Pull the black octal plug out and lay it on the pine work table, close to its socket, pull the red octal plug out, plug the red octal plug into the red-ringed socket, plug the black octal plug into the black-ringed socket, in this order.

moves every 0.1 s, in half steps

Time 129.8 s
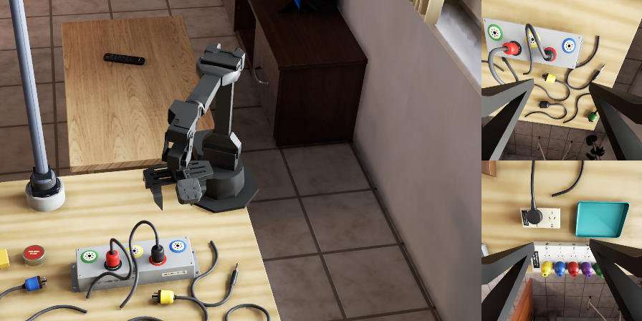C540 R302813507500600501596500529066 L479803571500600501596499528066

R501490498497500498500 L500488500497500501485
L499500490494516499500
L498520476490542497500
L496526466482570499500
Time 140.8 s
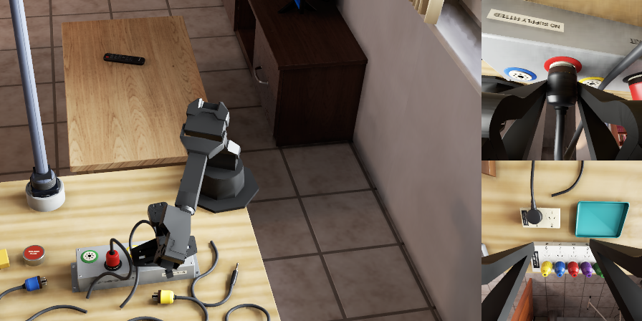C540 R302813507500600501596500529066 L466843576481569569405503470030

L471424495
L490428494484502512500
L505430491481502517500
L492428493482502515500
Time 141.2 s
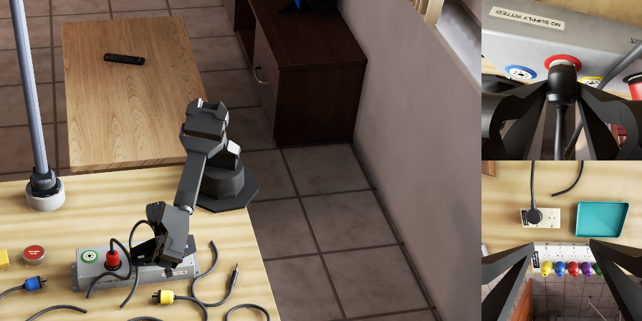C540 R302813507500600501596500529066 L466843576481570569404503471030

L475426495485502510500
L480428495484500507500
L487438495
L497456494486500508500
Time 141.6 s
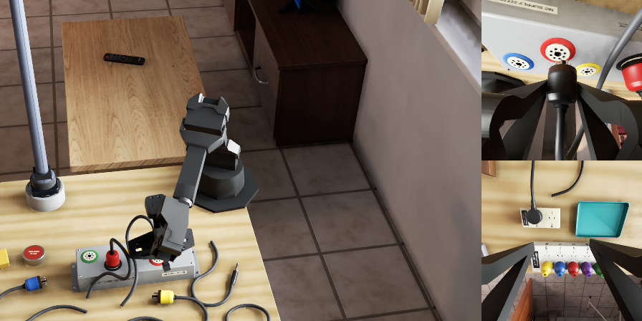C540 R302813507500600501596500529066 L464838576480571568404501471030

hold
hold
hold
L497448514484490500500
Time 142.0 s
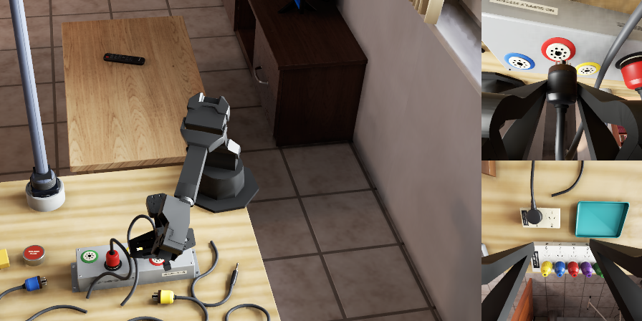C540 R302813507500600501596500529066 L465838575479571567404500471030

L496432532472480496500
L494430547453460485500
L495442550438444476500
L494460547428432464500
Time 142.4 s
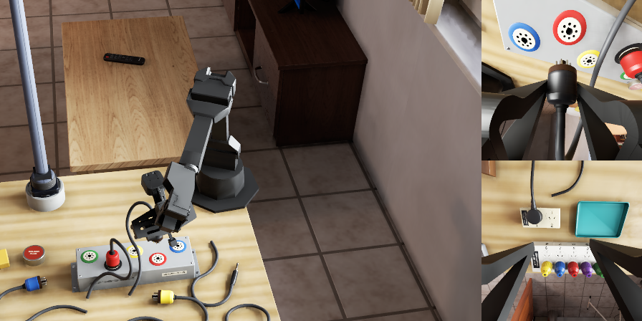C540 R302813507500600501596500529066 L465832582475585546413502450030

L498472545427426459500
L499480543429424451500
L502484540434426446500
L504490541444428441500
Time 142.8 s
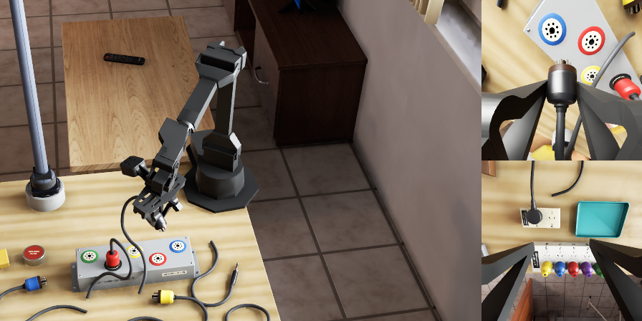C540 R302813507500600501596500529066 L465831588493600507444502417030

L505494544452428434500
L503498543462430430500
L500500544470430428500
L500510548481430425500
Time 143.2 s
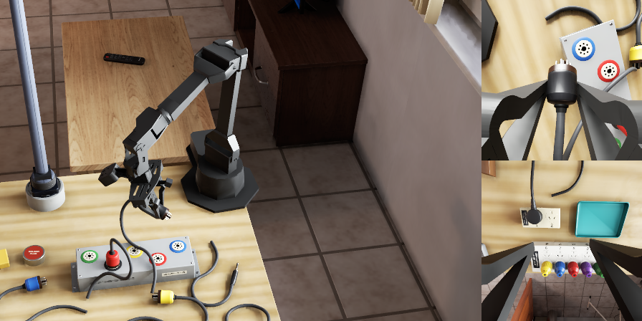C540 R302813507500600501596500529066 L466832596532595494484499401030

L498516552490430425500
L497526563498432427500
L497540574505436434500
L500570581508452449500
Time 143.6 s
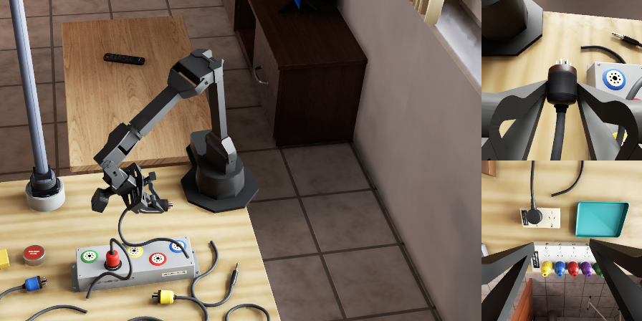C540 R302813507500600501596500529066 L466838606564576512522497402030

L501596579509472468500
L504604562
L504600541
L504580521
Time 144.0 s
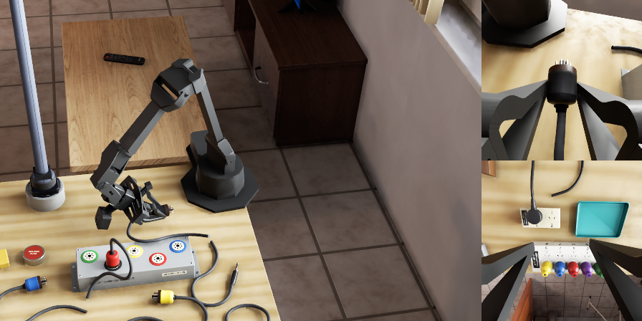C540 R302813507500600501596500529066 L467853615570569520529497404030

L504562509
L504540505
hold
hold
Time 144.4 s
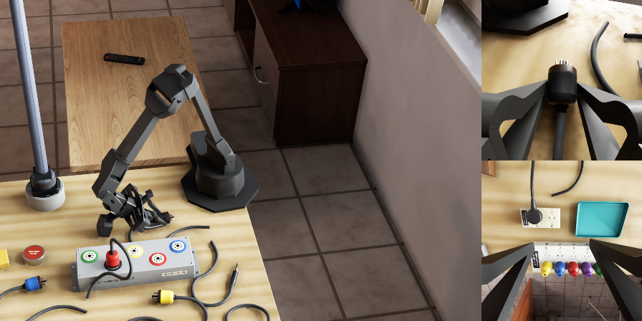C540 R302813507500600501596500529066 L467859615570569520529498404030

hold
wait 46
L503504502498500499517
L503500499
L493478496495500504500
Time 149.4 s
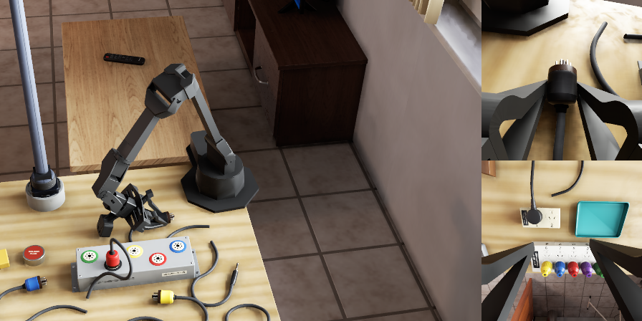C540 R302813507500600501596500529066 L467859615570568520529497404030

L481452489493500508500
L475422488
L469398485492500509516
L471382481494498510500
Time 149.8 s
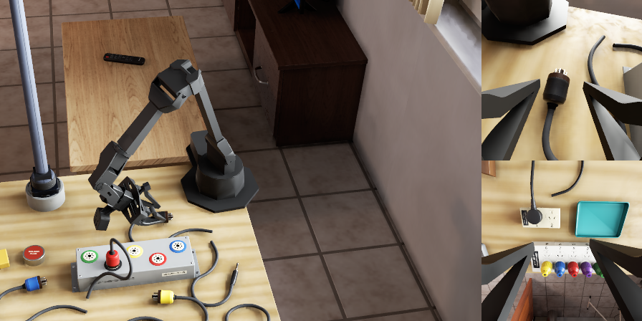C540 R302813507500600501596500529066 L465850614570569519530496405051

L472372477492494514500
L465378469486476529500
L456392459476458546500
L451412452465442561500
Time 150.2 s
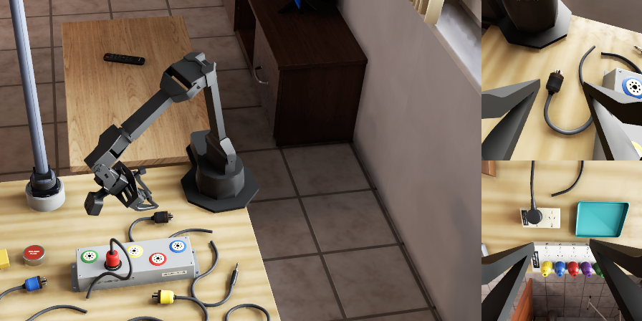C540 R302813507500600501596500529066 L460835610558578523542495409051

L450428446457432568500
L453446446450428568500
L456458448446428563500
L457462446439428559500
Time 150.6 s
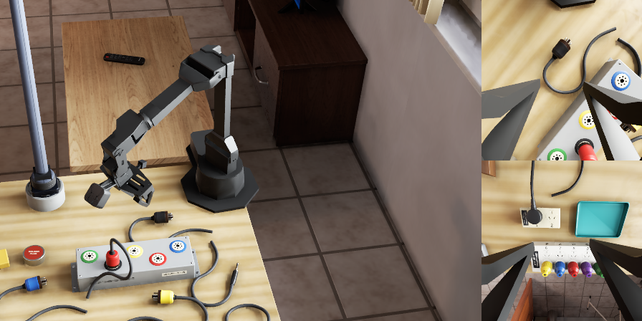C540 R302813507500600501596500529066 L453830602522596516575494434051

L458466444434430552500
L459468438428430546500
L461470432424430540500
L458484428424434528500
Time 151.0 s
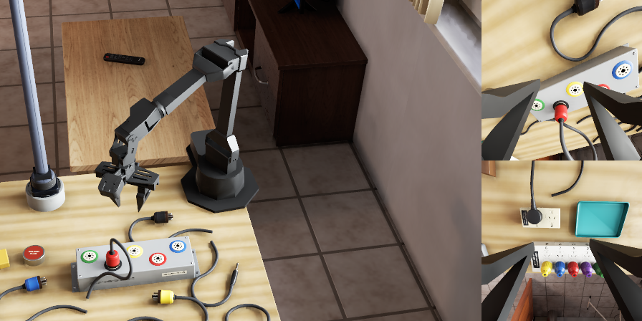C540 R302813507500600501596500529066 L447828593500599484596495472051

L457498422427438519500
L452504411435448514500
L452514399445458508500
L462526400461474503500
